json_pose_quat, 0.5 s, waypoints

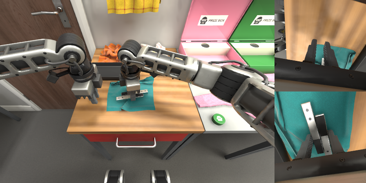R 434 22 821, 0 0 -100, -98 -18 0, 37. L 381 161 867, 0 0 -100, 100 0 0, 18. Base. Head 0 52. Camera 115 0 1248, 62 0 -79, 0 -100 0
{"right": {"position": [0.434, 0.022, 0.821], "rotation": [0.000, -0.767, 0.642, -0.001], "gripper": 0.037}, "left": {"position": [0.381, 0.161, 0.867], "rotation": [0.000, -0.707, -0.708, 0.000], "gripper": 0.018}, "base": [0.000, 0.000, 0.000], "head": [0.000, 0.908]}

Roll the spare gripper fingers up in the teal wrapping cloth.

{"right": {"position": [0.443, 0.025, 0.823], "rotation": [0.000, -0.719, 0.696, 0.000], "gripper": 0.029}}
